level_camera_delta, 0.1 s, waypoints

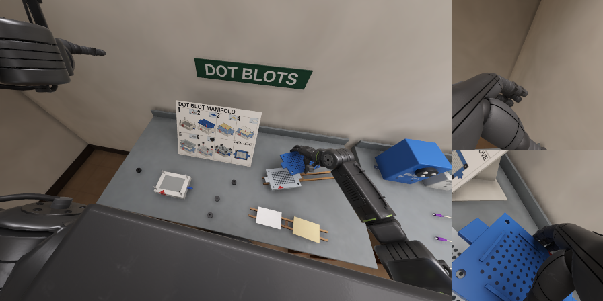R 339 619 348, 0 100 0, -27 0 96, 81, tips 13 -20 98, 18 99 99, 4 99 100, -10 98 98, -23 90 84. L -339 167 384, 11 45 89, 99 -4 -10, 81, tips 13 10 103, 18 -89 104, 3 -89 105, -11 -90 102, -24 -88 86. Base. Camera 746, 0 83 55, 100 0 0

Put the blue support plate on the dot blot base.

R500499500500499500500t497504501i500490504m500494501r500495502l500500500 L500500500500500500500 B478516532
